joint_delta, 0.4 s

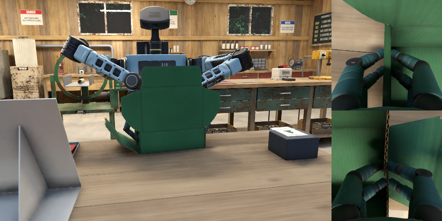R joints 116 34 -127 110 -89 58 -23, 484 -132 38, 23 2 -97, 9 -100 0, 0, tips 18 -10 130, 19 5 122, -19 9 124, -19 -7 125. L joints 103 35 -120 123 -138 74 17, 503 115 38, 67 8 -74, 9 -100 -2, 3, tips 19 11 129, 19 -8 130, -19 -8 130, -19 11 129. Torso joints 604. Base. Camera 1435 -177 334, -97 16 -20, 17 99 -1

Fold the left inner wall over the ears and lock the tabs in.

R495498498495498497499500t500504499i500497499m500498499r500502499 L479487484494447507529497t500486493i500525485m500523486r500479489
